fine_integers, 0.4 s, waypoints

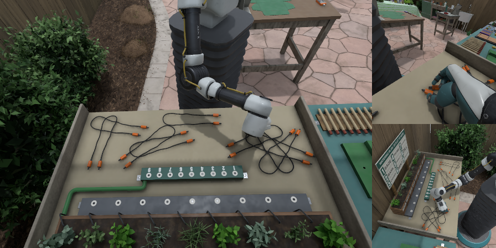R 383 -241 39, -40 18 -90, 43 90 -1, 14, tips 15 26 124, 15 67 126, 7 43 74, -10 41 66, -22 39 59. Base. Camera 500 -787 758, -39 41 -83, 77 64 -4
38285,-24122,3918,-5914,-26307,-1258,1411,1507,2608,12426,1506,6715,12557,661,4323,7442,-961,4063,6614,-2162,3891,5946,0,0,0

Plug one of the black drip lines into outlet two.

37939,-24780,3247,-6283,-26543,-1147,753,1506,3008,12426,1518,6329,12613,561,4323,7442,-961,3962,6614,-2062,3891,5946,-1,6,-1
